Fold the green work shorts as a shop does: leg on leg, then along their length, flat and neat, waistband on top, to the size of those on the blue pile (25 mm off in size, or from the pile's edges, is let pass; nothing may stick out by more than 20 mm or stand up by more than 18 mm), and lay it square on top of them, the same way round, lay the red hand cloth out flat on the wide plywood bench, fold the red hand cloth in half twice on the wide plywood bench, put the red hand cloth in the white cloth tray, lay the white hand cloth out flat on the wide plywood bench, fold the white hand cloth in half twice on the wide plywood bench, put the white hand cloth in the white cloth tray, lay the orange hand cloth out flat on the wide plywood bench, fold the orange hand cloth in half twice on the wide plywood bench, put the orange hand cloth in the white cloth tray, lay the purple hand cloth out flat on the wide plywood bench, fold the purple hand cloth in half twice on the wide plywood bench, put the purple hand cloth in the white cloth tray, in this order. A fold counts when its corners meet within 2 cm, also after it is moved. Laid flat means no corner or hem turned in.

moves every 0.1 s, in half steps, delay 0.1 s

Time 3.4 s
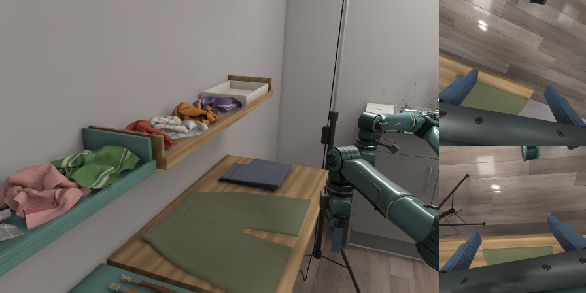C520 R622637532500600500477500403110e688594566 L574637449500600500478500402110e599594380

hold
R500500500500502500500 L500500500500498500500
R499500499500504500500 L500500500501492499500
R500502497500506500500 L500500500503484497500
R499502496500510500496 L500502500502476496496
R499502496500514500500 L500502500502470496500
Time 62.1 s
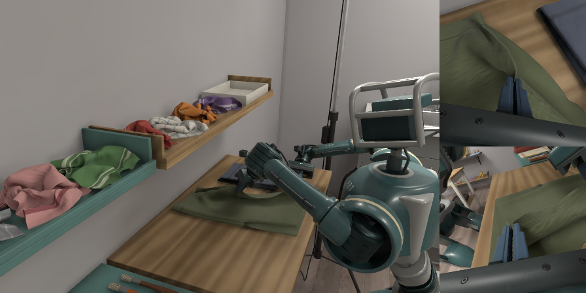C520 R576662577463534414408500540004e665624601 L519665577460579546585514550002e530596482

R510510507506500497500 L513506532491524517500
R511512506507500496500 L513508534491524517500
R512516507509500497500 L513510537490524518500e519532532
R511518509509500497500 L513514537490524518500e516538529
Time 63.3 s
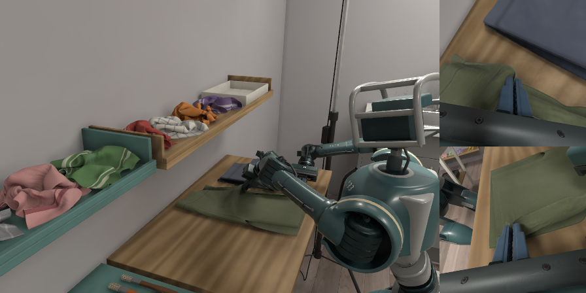C520 R582672581466552422408500540004e668624600 L526673595457577548588548503002e542613496

hold
hold
hold
hold
R500502494 L496500496500502503500
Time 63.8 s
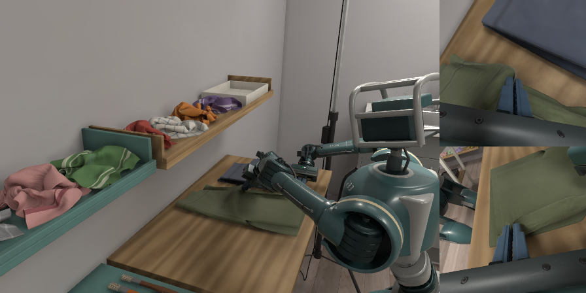C520 R582672582466553422408500540004e668624600 L526673595457577548588548502002e541614496

R499502490 L493500493498504504500
R500504486 L490500490496506504500
R502504482 L489502488496508504500
R501506480 L489502485496508504500
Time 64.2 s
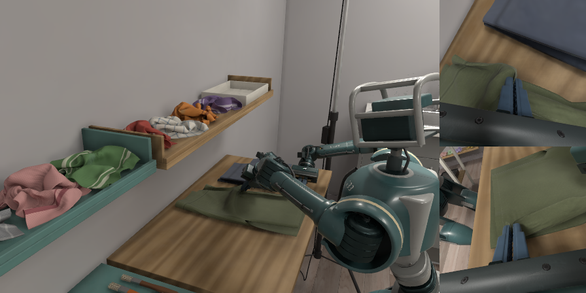C520 R582673579466553422408500540004e669624600 L524673593457577548587550498002e540613495

R501506480 L488502487497508506500
R502504484 L489502488497506506500
R500502489 L489500491496504504500
R502502493
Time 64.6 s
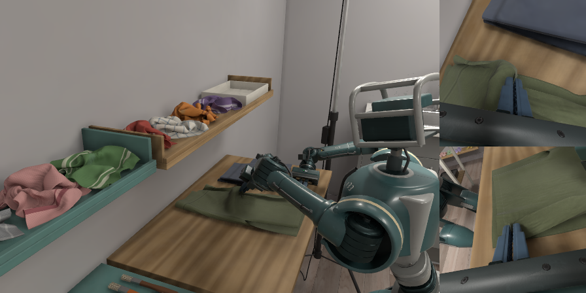C520 R582674576466553422408500540005e670625600 L523674591457577548585552492002e537611493

hold
L494500500
R503502500
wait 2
R500500500500500500500
hold
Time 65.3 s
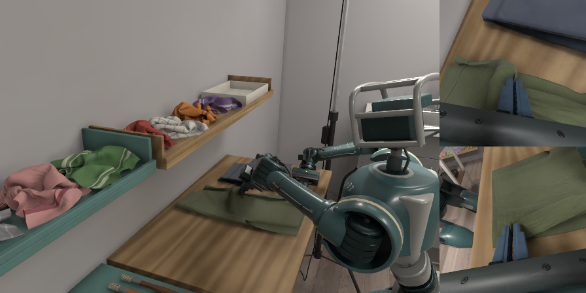C520 R581674575466553422408499540005e670625600 L522674590458577548585552491002e536611492

hold
hold
R503502500500500500509
hold
